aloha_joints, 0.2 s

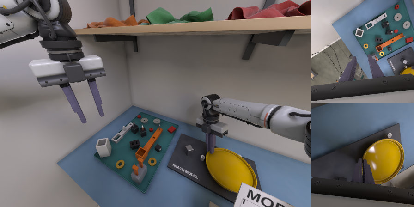R joints 95 4 -120 48 -69 89 -100, 547 -136 48, -19 -23 -95, -62 -73 30, 4. L joints 142 64 -107 115 -57 108 -70, 334 300 324, 0 0 -100, 84 -54 0, 40. Torso joints 339. Base. Camera 155 29 530, 80 27 -54, 32 -95 0
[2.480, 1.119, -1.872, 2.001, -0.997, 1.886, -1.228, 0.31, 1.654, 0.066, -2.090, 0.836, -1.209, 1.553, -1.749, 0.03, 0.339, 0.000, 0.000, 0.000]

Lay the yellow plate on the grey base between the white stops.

[2.480, 1.119, -1.872, 2.001, -0.997, 1.886, -1.228, 0.31, 1.651, 0.061, -2.090, 0.827, -1.209, 1.556, -1.753, 0.00, 0.339, 0.000, 0.000, 0.000]
